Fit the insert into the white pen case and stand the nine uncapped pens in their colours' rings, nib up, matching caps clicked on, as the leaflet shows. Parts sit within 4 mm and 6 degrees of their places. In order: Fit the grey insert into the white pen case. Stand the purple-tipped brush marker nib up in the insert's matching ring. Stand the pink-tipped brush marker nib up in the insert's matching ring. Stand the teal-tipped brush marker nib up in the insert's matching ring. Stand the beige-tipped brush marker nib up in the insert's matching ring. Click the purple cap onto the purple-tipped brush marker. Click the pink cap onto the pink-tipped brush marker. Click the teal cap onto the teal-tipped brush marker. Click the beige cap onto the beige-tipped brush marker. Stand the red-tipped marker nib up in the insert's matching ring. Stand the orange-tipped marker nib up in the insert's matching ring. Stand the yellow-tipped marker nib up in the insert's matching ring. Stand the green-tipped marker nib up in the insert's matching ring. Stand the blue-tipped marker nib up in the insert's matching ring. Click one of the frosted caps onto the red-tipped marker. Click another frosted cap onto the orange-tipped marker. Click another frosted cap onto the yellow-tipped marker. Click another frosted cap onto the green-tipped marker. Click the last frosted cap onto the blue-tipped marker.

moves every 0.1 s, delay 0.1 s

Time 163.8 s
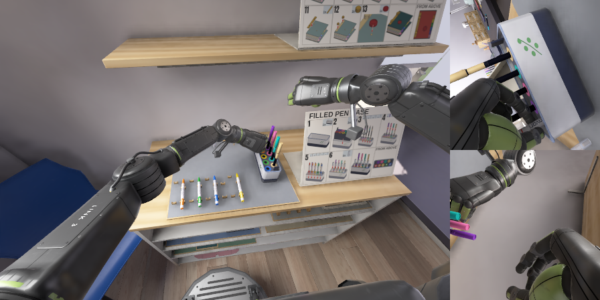C545 R561564373509559580401500512009t520527625i521561626m505539609r491534564l480535559e627551279 L539616380551546573424483563000t526464624i521442624m505463569r491466564l480464559e452575303

hold
hold
hold
hold
hold
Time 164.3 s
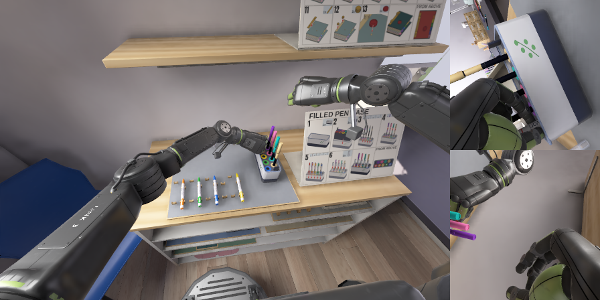C545 R561564373509559580401500512009t520527625i521561626m505539609r491534564l480535559e627551279 L539617380551546573424483563000t526464624i521442624m505463569r491466564l480464559e452575303

L499497499
hold
hold
hold
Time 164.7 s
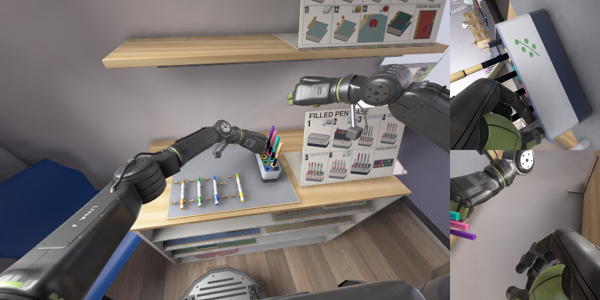C545 R561564373509559580401500512009t520527625i521561626m505539609r491534564l480535559e627551279 L539617380551546573424483563000t526464624i521442624m505463569r491466564l480464559e452575303

Lt498505500i499497500
hold
Lt498504499i499497500
Lt498503500i500497500
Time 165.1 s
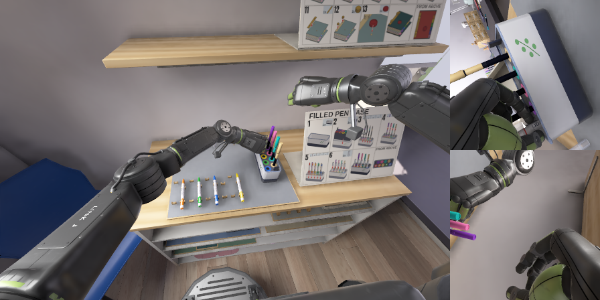C545 R561564373509559580401500512009t520527625i521561626m505539609r491534564l480535559e627551279 L539617380551546573424483563002t524468624i521440624m505463569r491466564l480464559e452575303

Lt498501501i501496501
Li501497501
Li500500501
hold
Lt499500500i500501500
hold
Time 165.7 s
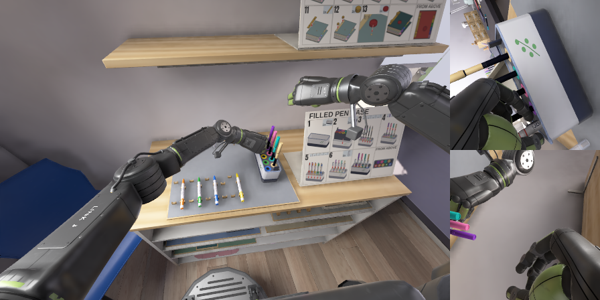C545 R561564373509559580401500512009t520527625i521561626m505539609r491534564l480535559e627551279 L539617380551546573424483563005t522470625i521437625m505463569r491466564l480464559e452575303

hold
L493494491
L486490483499500500500e468494503
L478490481494497501500
L472495481488494502500
